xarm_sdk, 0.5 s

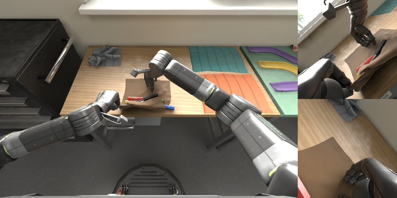R 543 -5 798, -16 -6 -99, 93 33 -17, 29, tips 15 25 125, 21 68 125, 4 69 125, -12 70 122, -27 72 109. L 410 143 829, 26 -4 -97, -95 17 -26, 0, tips 13 -41 125, 20 -52 126, 3 -48 126, -13 -47 122, -27 -49 109. Base. Head 0 52. Camera 99 1 1338, 56 0 -83, 0 -100 0
right.set_servo_cartesian([543.3, -5.5, 798.0, -170.1, 0.0, 109.8])
right.set_gripper_position(253)
right.move_thumb(14.6, 24.5, 124.8)
right.move_index(20.8, 67.7, 124.9)
right.move_middle(3.8, 68.6, 125.2)
right.move_ring(-12.3, 69.9, 121.7)
right.move_little(-27.2, 71.5, 109.0)
left.set_servo_cartesian([409.6, 142.9, 828.8, -164.8, 0.3, -100.3])
left.set_gripper_position(0)
left.move_thumb(13.2, -40.8, 125.0)
left.move_index(19.6, -52.1, 126.0)
left.move_middle(2.8, -48.2, 126.1)
left.move_ring(-12.5, -47.2, 121.9)
left.move_little(-27.2, -49.0, 109.3)
base.move(0.0, 0.0, 0.0)
head.move(0.0, 51.9)

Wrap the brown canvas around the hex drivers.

right.set_servo_cartesian([559.9, -8.3, 796.2, -169.9, 0.0, 109.8])
right.set_gripper_position(266)
right.move_thumb(14.8, 24.6, 124.8)
right.move_index(21.4, 71.2, 126.1)
right.move_middle(3.7, 69.3, 125.7)
right.move_ring(-12.9, 69.6, 121.6)
left.set_servo_cartesian([409.9, 142.4, 820.9, -164.9, 0.3, -100.3])
left.move_thumb(17.6, -64.6, 114.9)
left.move_index(19.4, -36.5, 120.0)
left.move_middle(4.3, -40.6, 122.5)
left.move_ring(-12.5, -47.4, 121.8)
left.move_little(-27.5, -49.2, 109.3)
base.move(-0.1, 0.0, 0.0)
head.move(-0.1, 51.9)
